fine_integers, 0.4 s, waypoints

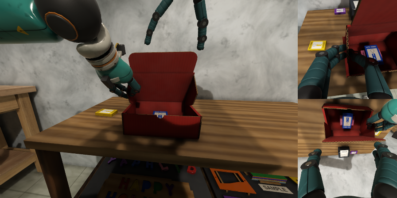R 506 -47 279, 42 13 -90, -8 99 11, 126, tips 0 -76 145, 12 73 147, -12 74 147. L 532 92 128, 77 -12 -63, -20 -98 -6, 0, tips 0 7 145, 12 -9 146, -12 -7 146. Base. Head 3 14. Camera 193 5 195, 97 6 -25, 6 -100 0
50644,-4692,27928,-807,26942,1686,12610,0,-7554,14511,1151,7315,14666,-1151,7366,14682,53201,9236,12755,27890,-3168,13385,0,0,726,14504,1152,-870,14573,-1152,-713,14618,0,0,0,584,2528

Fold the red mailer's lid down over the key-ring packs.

54891,-1781,24493,499,28849,1189,12610,0,-7575,14494,1152,7369,14645,-1151,7417,14673,53331,9256,12499,27972,-3236,13291,0,0,-396,13904,1151,178,14208,-1151,85,14249,16,4,1,579,2530
